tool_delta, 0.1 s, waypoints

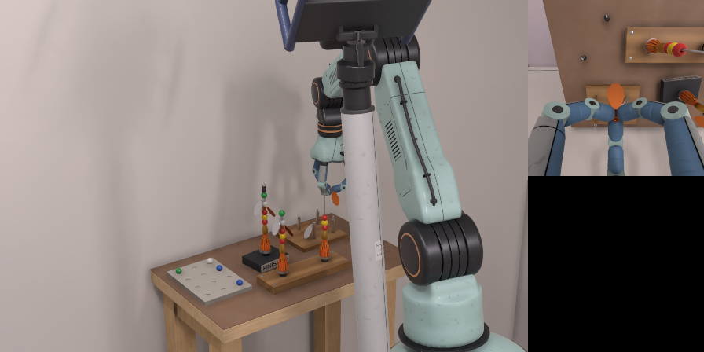R 141 785 1896, 0 100 0, -100 0 -7, 4, tips 0 -10 132, 9 5 132, -9 5 132. Base. Camera 937, -1 36 93, 100 2 0

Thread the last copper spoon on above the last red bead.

R513504490500500474496t500502499i497499498m503499498 B500500500
